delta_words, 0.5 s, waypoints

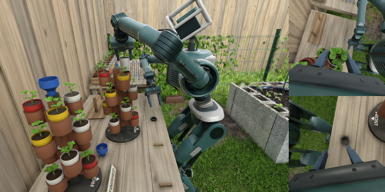R 66 525 1010, 20 87 -46, -92 0 -39, 60. L -111 178 892, -2 86 50, 100 0 4, 55. Base. Camera 611, -1 41 91, 100 2 0

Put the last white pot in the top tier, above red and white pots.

R right 0 L down 51 tipaway 0 close 3 B500500500
